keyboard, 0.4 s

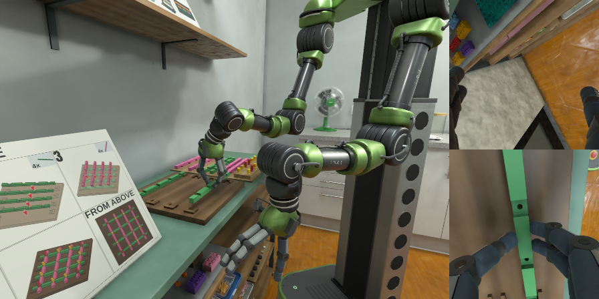R -42 277 769, 3 100 -1, 91 -3 -41, 11, tips 0 -15 145, 12 13 147, -12 14 147. L 65 350 432, -46 86 -24, 76 51 40, 126, tips 0 75 145, 12 -74 147, -12 -74 147. Base. Camera 336, 0 21 98, 100 0 0

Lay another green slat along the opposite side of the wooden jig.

R> d1 f4 s5 x11
